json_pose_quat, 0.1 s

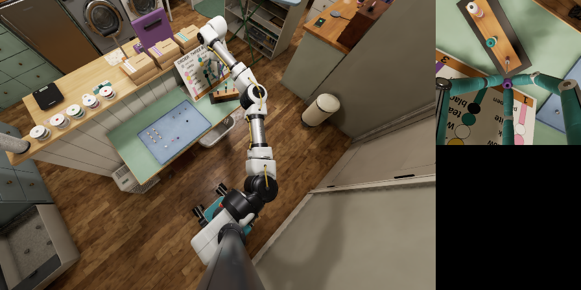R 699 -539 204, 0 0 -100, -2 100 0, 12, tips 0 -15 198, 10 6 198, -10 6 198. Base. Camera 130 -46 951, 27 -23 -93, -66 -75 0
{"arm": {"position": [0.699, -0.539, 0.204], "rotation": [0.001, 0.011, -1.000, -0.001], "gripper": 0.012, "thumb": [0.000, -0.015, 0.198], "index": [0.010, 0.006, 0.198], "middle": [-0.010, 0.006, 0.198]}, "base": [0.000, 0.000, 0.000]}

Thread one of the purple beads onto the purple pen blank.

{"arm": {"position": [0.698, -0.540, 0.203], "rotation": [0.000, 0.011, -1.000, 0.000], "gripper": 0.000, "thumb": [0.000, -0.012, 0.197], "index": [0.006, 0.003, 0.197], "middle": [-0.005, 0.005, 0.196]}}
